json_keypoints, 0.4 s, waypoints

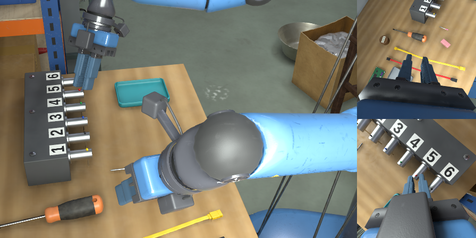R 591 -300 62, 38 33 -86, 67 -74 1, 14. L 614 151 174, 31 -56 -77, -95 -18 -26, 24. Camera 759 638 710, -31 -72 -62, -93 37 4
{"right": {"points": [545.3, -339.7, 166.0, 579.2, -287.0, 62.2, 602.1, -312.4, 62.4]}, "left": {"points": [576.6, 218.7, 265.5, 593.3, 147.5, 167.8, 635.4, 155.4, 179.3]}}

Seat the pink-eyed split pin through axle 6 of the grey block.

{"right": {"points": [537.4, -285.1, 177.5, 567.7, -245.8, 66.0, 605.8, -264.4, 78.6]}, "left": {"points": [576.7, 217.8, 265.7, 593.1, 147.6, 167.3, 635.2, 154.9, 179.1]}}
